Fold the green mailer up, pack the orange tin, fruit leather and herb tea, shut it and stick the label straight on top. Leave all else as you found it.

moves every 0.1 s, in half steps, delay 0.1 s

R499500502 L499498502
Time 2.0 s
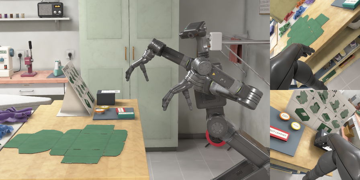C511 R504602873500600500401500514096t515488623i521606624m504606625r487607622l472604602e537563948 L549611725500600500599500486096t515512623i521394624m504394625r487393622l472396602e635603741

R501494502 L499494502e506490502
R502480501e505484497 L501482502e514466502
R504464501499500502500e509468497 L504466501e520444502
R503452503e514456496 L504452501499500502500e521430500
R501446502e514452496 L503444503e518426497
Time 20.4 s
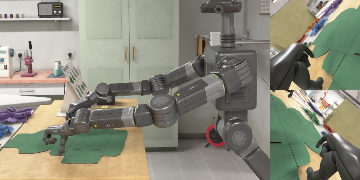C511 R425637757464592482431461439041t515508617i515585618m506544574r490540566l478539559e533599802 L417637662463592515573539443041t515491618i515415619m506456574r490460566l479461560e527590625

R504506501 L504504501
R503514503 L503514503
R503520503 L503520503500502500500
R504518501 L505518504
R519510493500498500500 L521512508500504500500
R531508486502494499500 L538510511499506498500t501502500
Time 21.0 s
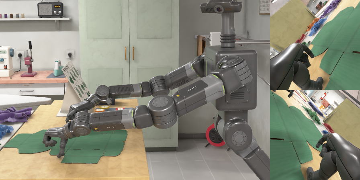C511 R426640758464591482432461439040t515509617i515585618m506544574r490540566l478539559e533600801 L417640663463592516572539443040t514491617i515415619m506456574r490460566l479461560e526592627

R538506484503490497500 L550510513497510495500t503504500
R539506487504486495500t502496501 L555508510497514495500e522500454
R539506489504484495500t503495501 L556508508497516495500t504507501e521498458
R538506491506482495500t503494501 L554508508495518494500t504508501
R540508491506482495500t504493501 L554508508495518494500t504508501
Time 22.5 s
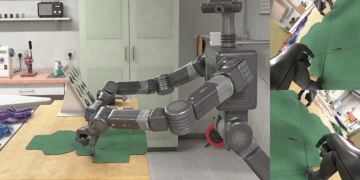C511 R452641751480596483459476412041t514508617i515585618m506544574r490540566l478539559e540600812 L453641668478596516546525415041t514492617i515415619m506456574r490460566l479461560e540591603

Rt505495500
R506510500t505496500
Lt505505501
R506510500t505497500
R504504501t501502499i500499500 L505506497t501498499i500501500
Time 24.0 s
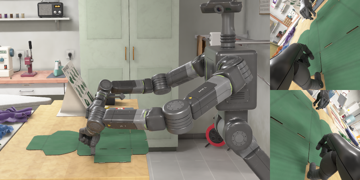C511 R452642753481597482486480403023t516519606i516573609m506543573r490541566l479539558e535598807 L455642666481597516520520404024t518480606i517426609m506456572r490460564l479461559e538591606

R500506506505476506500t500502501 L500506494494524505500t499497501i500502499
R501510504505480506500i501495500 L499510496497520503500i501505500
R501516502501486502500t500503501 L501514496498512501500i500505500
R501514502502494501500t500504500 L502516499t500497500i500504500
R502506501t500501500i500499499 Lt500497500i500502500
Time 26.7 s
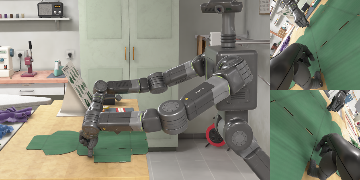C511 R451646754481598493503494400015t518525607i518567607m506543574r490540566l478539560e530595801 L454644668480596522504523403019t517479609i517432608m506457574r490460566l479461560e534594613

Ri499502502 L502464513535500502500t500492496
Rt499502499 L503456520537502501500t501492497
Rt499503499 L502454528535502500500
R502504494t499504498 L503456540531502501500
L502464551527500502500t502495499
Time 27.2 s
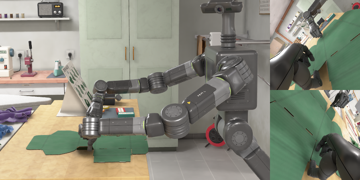C511 R451646753481598494503494400016t517524608i517567607m506543574r490540566l478539560e530595801 L454634670479585548503550413016t516475605i517432608m506457574r490460566l479461560e536597612

L501474559521500500500
Rt499505498i499502502 L502486565t502500501
L502498565500500500500t501502502
Rt499505497 L500510563494500500500t501503503e487500523
L501518559492500500500t500503503e486498525
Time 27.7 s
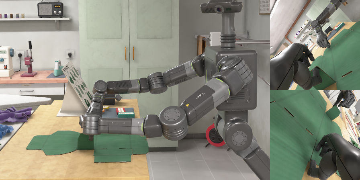C511 R451646753481598493503493400015t517525607i517567607m506543574r490540566l478539560e530595800 L454628685479578559503561421011t518471604i517432608m506457574r490460566l479461560e535600618

Rt500505497 L501530552492500500500e487502530
Rt500505497 L502540542489500501500t500502502
L500548534487500500500t500502501
Rt500505498 L501550525487500500500
L500532513492500500500t499501500
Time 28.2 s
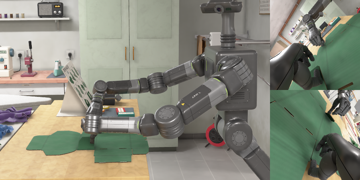C511 R451646753481598493504493400015t517526606i517568608m506543574r490540566l478539560e530595800 L453637697479583552503553415014t518474607i517432608m506457574r490460566l479461560e532601625

L503514505
Rt501505498
L501512502502500501500
Ri500500501
hold
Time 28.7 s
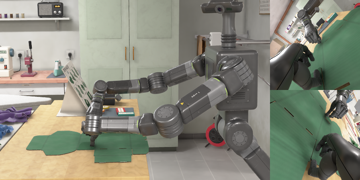C511 R451646753481598493503493400015t516526606i517568608m506543574r490540566l478539560e530595800 L453640699479586547503549413015t517474607i517432608m506457574r490460566l479461560e531600626

R499504496498500499500
R496504493496500499500
R490502491492498500500
R487500488489498501500t501506499
R484500485489498501500
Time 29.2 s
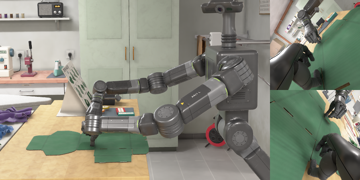C511 R451646753481598490503490401014t517526606i517568608m506543574r490540566l478539560e529595799 L453640699479586547503548413015t517474607i517432608m506457574r490460566l479461560e531600626

R484498483490498499500
R488492484485498500500i500499500 Lt501499499
R494486486479498500500i500499499
R499478489475498499500
R501472490471500500500i500500499
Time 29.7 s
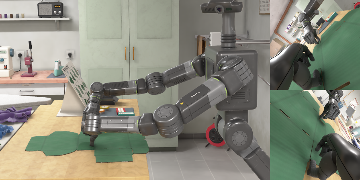C511 R448645752482596479504479402016t518525607i517568609m506543574r490540566l478539560e527595795 L453640699479586547503548413014t517474606i517432608m506457574r490460566l479461560e531600626

R502466486466500500500t500508497
R501460482463498499500
R502454473463498499500t500509497 Lt501500501
R501452463467500499500t501508498
R502460452471500498500 Lt502500501
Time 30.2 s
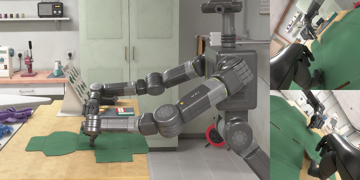C511 R448636750483586452504452412013t517527605i517568608m506543574r490540566l478539560e526595793 L453640698479586547503548412014t517474606i517432608m506457574r490460566l479461560e531600626

R502466444475500499500t501502501e501510490
R503478440484500499500t500499503
R504490438496500501500t499496504 Lt502500500
R502502436504500501500t499494504
R502512438506500502500t499494503
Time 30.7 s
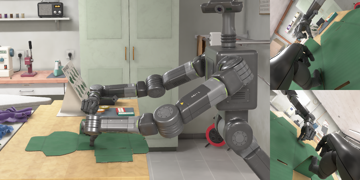C511 R448628736484578439503439421007t518533605i517568608m506543574r490540566l478539560e527598791 L453640698479586547503549413014t517474607i517432608m506457574r490460566l479461560e531600626

R504526445508500500500t500495502 Lt502500500
R504538453510500501500t500496502
R503544461512500502500t500497501
R503550470513500500500t500498500
R502542480510500501500 L497494497496500499500t503501500
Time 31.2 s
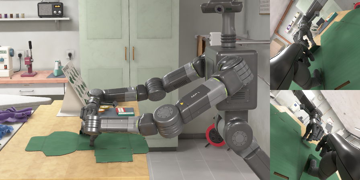C511 R449636723483582446504446416014t517526608i517568608m506543574r490540566l478539560e526601784 L453640698479586547503549413014t517473606i517432608m506457574r490460566l479461560e531600626

R500522492 L485462487482498499500
R502512499502500501500t500500499 L480436469471498500500t502501501
L489432447469498499500t499500501
R503492505506500500500 L499444433473500498500t498500500e494438457
R502458515521500500500 L505448435484500499500
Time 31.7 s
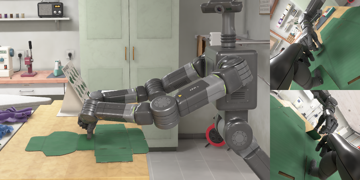C511 R449640721483585451504451413014t517526606i517568608m506543574r490540566l478539560e526601782 L450631692479593531504532405015t519474607i517432608m506457574r490460566l479461560e528590622

R500430534531500501500e492454550 L516458432490500499500
R502428555533500501500e491444552 L534476420494500500500
R505442568527500502500t500501500e495452544 L548498410494500498500
R504450564516500501500e500464535 L552512409497502497500
R513460569508500500500e506476542 L552524415496502493500
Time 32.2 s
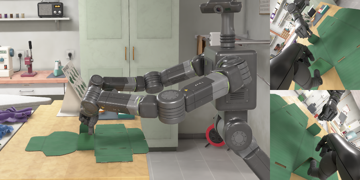C511 R448628732482594472504473404015t517525606i517568608m506543574r490540566l478539560e525592793 L456624672480596521505522403014t518474606i517432608m506457574r490460566l479461560e534583607

R526480583504498499500 L553536426497502489500
R538500597504498499500 L554544439496504484500
R544514597505498497500 L554550443496504484500
R547524589504500493500 L554550445497504482500
R549536575503498488500 L554552445499502483500
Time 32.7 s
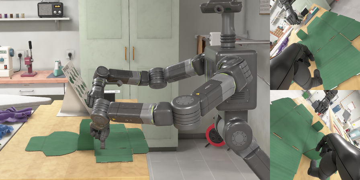C511 R455624753483596478505479402014t517526606i517568608m506543574r490540566l478539560e532590808 L470634653490598518504519402014t518474606i517432608m506457574r490460566l479461560e545585596

R549546567504496487500 L542542456498502487500
R547548560503496484500 L521520477
R549552560503498482500e524506524
R549552560503498482500
R538540547503498488500
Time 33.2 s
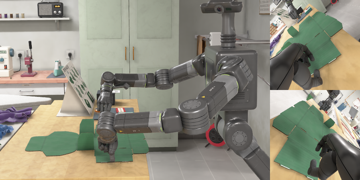C511 R467636771495598481504481402014t517526606i517568608m506543574r490540566l478539560e540593817 L478642644499598517505517402014t518474606i517432608m506457574r490460566l479461560e550588592

R520520523502498494500
hold
hold
hold
R502498499
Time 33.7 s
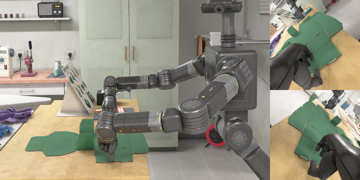C511 R472642777501598482505482402014t517526606i517568608m506543574r490540566l478539560e543594819 L478642644499599517505517402014t518474606i517432608m506457574r490460566l479461560e550587592

R494500500500498500500 L505500504500498500500
R479506502500494500500 L511506505500494500500
R474512503500492500500 L512514503500492500500
R483518501 L508520502e507502496
R495516496502498501500 L505516504
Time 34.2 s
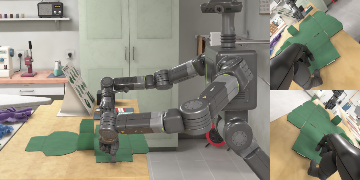C511 R469643778502598482508482402014t517526606i517568608m506543574r490540566l478539560e538594814 L480644645499599517508517402014t518474606i517432608m506457574r490460566l479461560e551588591

R502508488 L503506511500498500500
R503500484 L501500517
R503500482 L500500521
R505496485496500499500 L501496519504502501500
R506490487492500500500 L501492517508502500500t499498500
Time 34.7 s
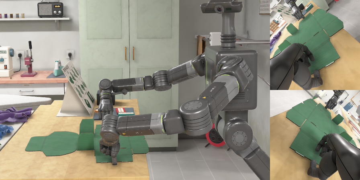C511 R468646776501599483509483402016t517525607i517568608m506543574r490540566l478539560e537594812 L480646647498599516510516402016t518475607i517432608m506457574r490460566l479461560e551588592

R510488488490500499500t500503499 L502490515510502501500
R518490489492502500500t500505497 L504490514508504500500t499495498
R526492489496504501500 L505492512506506500500
R532494491496504501500t500508496 L505492510504508499500t499493496
R532492491496504501500t499508496 L505494512504508501500t499491495
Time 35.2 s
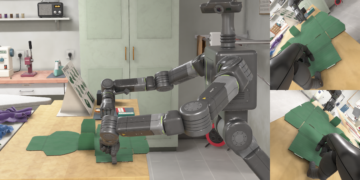C511 R471644775502598479506479402018t518522608i517568608m506543574r490540566l478539560e541596815 L480644648499598521508522403019t517479609i517432608m506457574r490460566l479461560e551589592

R529494492496504499500t499509495 L505494512504508501500t499490495
R524496490496504499500t500510495 Lt499490495
R514496488 Lt500489495
Rt500510496 Lt500489495
Rt500511496 Lt501488495
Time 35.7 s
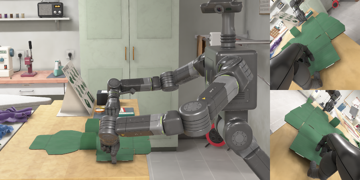C511 R477643776501597477502477403017t517523606i517568608m506543574r490540566l478539560e547597821 L480644647499597523504523403018t516478607i517432608m506457574r490460566l479461560e551589592

hold
R502496486t501511496 L504494516t501489496
R502488486496498501500t501510497 L501484517506502500500t501489497
R501476482491498502500e498494501 L500474521508504500500
R502462471496500501500 L500462529504504501500t501489497
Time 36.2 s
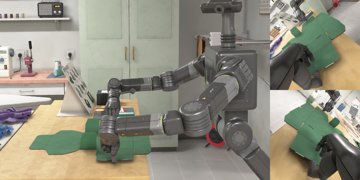C511 R477643776501597477502477403017t517524606i517568608m506543574r490540566l478539560e548597821 L480643647499597524504524403017t517477606i517432608m506457574r490460566l479461560e551589592

R503454461502500499500t500510498 L501454540498502499500t500489497
R505456449506498500500 L501454552494502500500t500489498
R503466442511498499500 L501464561490502499500e476478512
R501482440519498499500t501509499 L500480565480502498500t500490499
R501492442528498498500 L498494562471502498500
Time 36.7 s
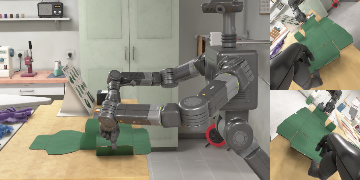C511 R477631769500598480502480402013t516527604i517568608m506543574r490540566l478539560e546593822 L480631654499598520503520402014t517473604i517432608m506457574r490460566l479461560e548584592

R501502446534500500500 L500504556467502499500t501498502
R503506449535500500500t502499503 L499508552465500498500t500502503
R504512451535500500500t501496504 L501512546465500498500t500506504
R502512457530500498500t501493505 L501512540469500499500t500508506
R503504490506500500500t501492506 L502504507492500500500t500510506
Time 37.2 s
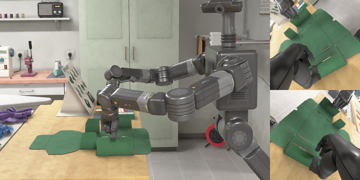C511 R477630756499600508502508400005t517535602i517568608m506543574r490540566l478539560e538589816 L480630667500600493503493400005t518465601i517432608m506457574r490460566l479461560e538579600

R502494528479500500500t502491506 L502494473519500499500t500510506
R504494551465500498500t501491505 L503494449535500500500t499510506
R502500555463500497500t501492505 L504500445539500501500t499509505e546522457
R501506554463500499500t501493504 L503508442537500501500t499507505
R501506552465500500500e532512524 L501508446534500500500t500506504
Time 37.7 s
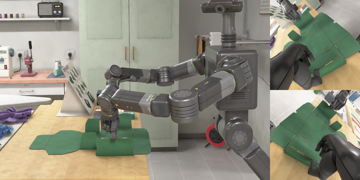C511 R477628761500600494503494400014t517526606i517568608m506543574r490540566l478539560e542590820 L480628662500600506503506400014t517474606i517432608m506457574r490460566l479461560e543580596

R506494543475500499500 L507496456523500499500t500503503
R516478530t501500501 L517478472513500500500t500501501
R546474501t500503498 L546474501502500501500t500496498
R578486475504500499500t499504497 L575486529496500501500t500495497
R593500461508500500500t499504497 L591500544494500500500
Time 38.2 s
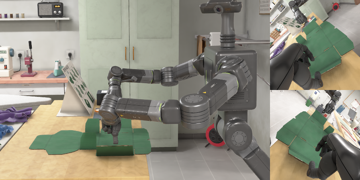C511 R481626769500597477503477403018t518523609i517568608m506543574r490540566l478539560e549591826 L483626655500597523503523403019t517478609i517432608m506457574r490460566l479461560e551582589

R588510457508500500500 L587510545494500500500e532492478
R568530462504500499500 L568530539494500498500t500499499e523498486
R548550471 L547550531e514508494
R532570478 L531570524
R522574483500500500500 L520574516
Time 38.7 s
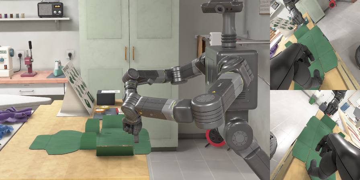C511 R500631759500598482503482402014t517526606i517568608m506543574r490540566l478539560e560591833 L503631665500598517503517402014t517474606i517432608m506457574r490460566l479461560e559582584

R511550491 L512550510
hold
R500500500 L500498500499500502500
hold
hold
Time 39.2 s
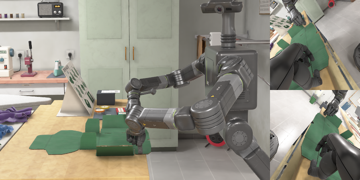C511 R503642757500598482503482402014t517526606i517568608m506543574r490540566l478539560e562595832 L505642667500598517503517402014t517474606i517432608m506457574r490460566l479461560e560586585

R502498501
hold
L501500498
hold
hold
L500498500
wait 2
R500506500 L500506500
R500514500 L502514501
R502518499 L502520501
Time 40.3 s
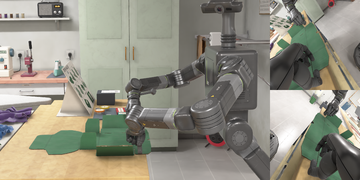C511 R503642757500598482502482402014t517526606i517568608m506543574r490540566l478539560e562595832 L505642667499598517503517402014t517474606i517432608m506457574r490460566l479461560e560586585

R502518499 L502518501
R501512496504500499500e494498498 L501510504
R500504494508500500500 L501502511
R500502492510500501500 L501502517
R501502490510500501500 L501502517
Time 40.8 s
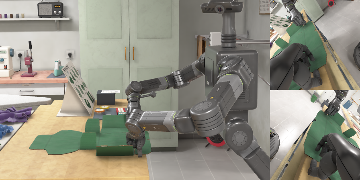C511 R503646757500599485502485401014t517526606i517568608m506543574r490540566l478539560e561595831 L505646668499599517503517402015t517474606i517432608m506457574r490460566l479461560e559588586

R501502490510500501500 L501502517
R500504492510500501500 L501500519502500499500
R500504494t500501500 L502494515511500499500t500498500
Rt500504499i500498500m500500499r500500499l501500499 L503486511521502500500
Rt500507498i501496499m500500497r500500497l501500497 L502478509529502500500t500495499
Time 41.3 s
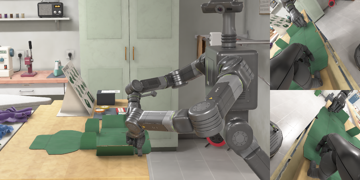C511 R503646756499600494502494400016t517523607i517567607m506543574r490540566l478539560e559595830 L505645670499598519503519402018t517477608i517432608m506457574r490460566l479461560e558588587

Ri501495499 L502472509531500501500t500494498
Ri501497499m500500497r500500497l501500497 L502464513535500500500t500493497
Rt500502500i499504501m500500502r500500502l500500502 L501458519537502501500t500491496e515514498
Rt500503500m500500503r500500502l500500502 L502454530537502501500t500490496
L501456540532500499500
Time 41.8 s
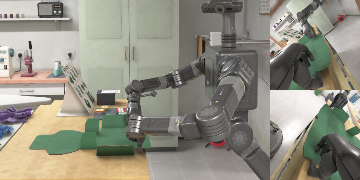C511 R503646756499600494502494400014t518524607i518563606m506543571r490540563l479539557e559595830 L505637671498590544503544410018t518478607i517432608m506457574r490460566l479461560e564591585

Rr500500501l500500501 L500464550527500500500t499492498
Rt499503499 L500474556521502500500t500496500
Ri500500501 L501486561t500500501
Rt499504499 L500496563500500500500t500503503
L500508563494500500500t500505504e466504523
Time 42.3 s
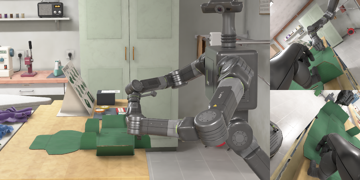C511 R503646756499600494502494400015t517525607i517567607m506543574r490540566l479539559e559595830 L505628684499579561502561421007t517466602i517432608m506457574r490460566l479461560e562597588

L499518558492500500500t500505504e463504525
Rt499504498 L499532552490500499500t500505503e467508526
L500542544489500501500t500504502e471510527
Rt499505498 L499548533487500500500
L499550525487498500500t501502501
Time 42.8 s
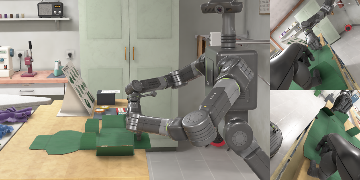C511 R503646756499600493502494400015t517525607i517568607m506543574r490540566l479539559e559595830 L504635698499583555502555417014t517473607i517432608m506457574r490460566l479461560e553599595

L500532515
Ri500500502 L503516505498500501500
hold
hold
R500502494494498498500t500506498 Lt500500499
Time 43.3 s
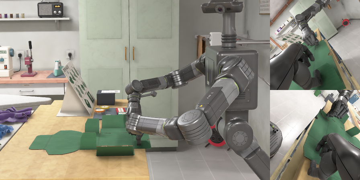C511 R503646756499600493502493400015t517525607i517567607m506543574r490540566l479539559e559595830 L504640701498587549502549413015t517474607i517432608m506457574r490460566l479461560e550598598

R501500490488498498500
R500498487485498500500t499506497
R498496485484498499500
R498490485480498498500t500507497i500500499
R498482487475500499500t500508497
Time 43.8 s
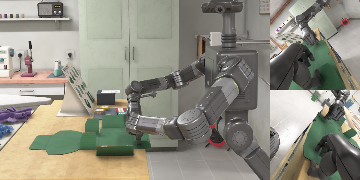C511 R503646755500599485503485401016t517524607i517568609m506543574r490540566l479539559e561596831 L504640701498588548502548412015t517474606i517432608m506457574r490460566l479461560e550598597

R500476487471500500500t499509496 Lt500499500
R500472487469500499500 L503512503
R501466482465498498500t499510495
R501458475463498499500t499511496
R500456466463498499500
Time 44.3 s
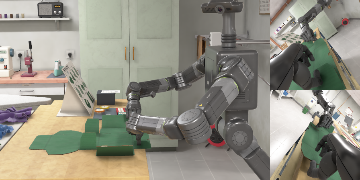C511 R503639754501592462502462408016t517524606i517567608m506543574r490540566l479539559e565598832 L504640701498588548502548412015t517474606i517432608m506457574r490460566l479461560e550598597

R500460458467500499500t500508499e501518490
R498466451473500498500t500503501 Lt500499500
R499472446480500498500t500499502
R499482441490500499500t500496504
R499494439500500500500t500494504
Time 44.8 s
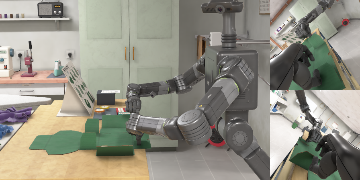C511 R503629743502580439502439420005t517535602i517567608m506543574r490540566l479539559e565603829 L504640701498587548502548413014t517473606i517432608m506457574r490460566l479461560e550598597

R501508440506500502500t500493505
R501520442508500500500t500494504 Lt501500501
R500534450510500501500t501496502
R500542456510500501500t501497501e477508479
R500550466513500500500
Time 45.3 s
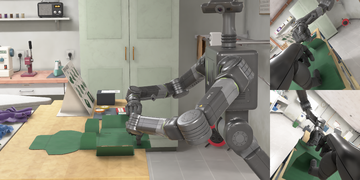C511 R504632728502582443503443418013t517527608i517567608m506543574r490540566l479539559e559607823 L504640701498587548502548413014t517473606i517432608m506457574r490460566l479461560e550598597

R499550475513500500500t500498500 L503506503502502499500
R500532487508500500500 L503482497490500497500
R499514496 L502452486478500498500
Rt499500500 L500436465473498500500
R502508499500500500500t499499500 L499442446471500500500
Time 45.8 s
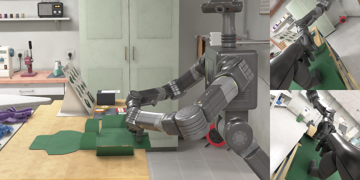C511 R504640724501587451503451413014t518526607i517567608m506543574r490540566l479539559e555608820 L504636700499591541503541409014t518473607i517432608m506457574r490460566l479461560e548592596

R503484505510500501500 L501452440477500499500e507438471
R500456515521500500500t499499500 L502454444484498499500t499500499
R499438531525500499500 L511456455492492498500
R501442546527500500500 L522458467498482499500
R502452555523500501500t500501500 L533464474500474500500
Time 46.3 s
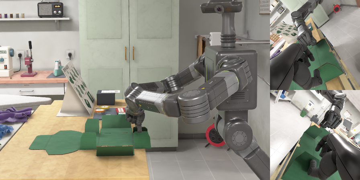C511 R503634727501593463503463407015t517525607i517567608m506543574r490540566l479539559e552600823 L505624685499597524506524403014t517473606i517432608m506457574r490460566l479461560e550578589

R501456554518500501500 L535470481500470500500
R494456548515500500500 L524480488500480500500
R485456537515498500500 L511492497500492500500
R466458530521498500500
R455464524525500501500
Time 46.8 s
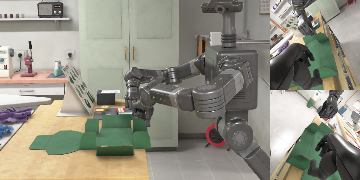C511 R502622740501598479503479402014t517526607i517567608m506543574r490540566l479539559e551590828 L511618681494597523523524406014t517473606i517432608m506457574r490460566l479461560e559573582

R468476516519500499500
R488490507508500500500
L502498501
hold
hold
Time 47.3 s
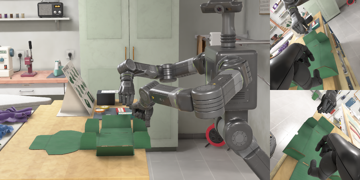C511 R495618744500600491503491400014t517526607i517567608m506543574r490540566l479539559e545586825 L511618681494597523523524406014t517473606i517432608m506457574r490460566l479461560e559573582

hold
hold
R501500498
hold
hold
R502500501
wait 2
